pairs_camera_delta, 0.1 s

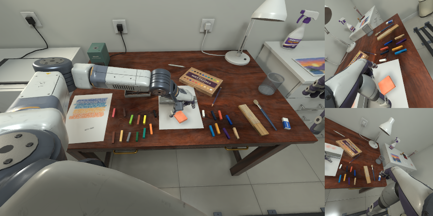R 337 0 313, 0 63 78, 47 -69 55, 96, tips 15 -12 123, 21 106 124, 4 106 125, -13 107 122, -28 104 102. L 94 12 642, 0 63 78, -90 34 -27, 71, tips 15 12 123, 15 -105 124, 6 -43 74, -10 -40 67, -21 -39 60. Base. Camera 1325, 0 -63 -78

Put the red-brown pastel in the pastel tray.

L: position x=-18 y=+4 z=-2 rotation rx=+0.0 ry=+0.5 rz=+0.6 grip=-18 thumb thumb_x=+0 thumb_y=-14 thumb_z=+1 index index_x=+0 index_y=+13 index_z=+2 middle middle_x=+0 middle_y=+0 middle_z=+0 ring ring_x=+0 ring_y=+0 ring_z=+0 little little_x=+0 little_y=+0 little_z=+0 | base forward=+0 left=+0 turn_left=+0.0
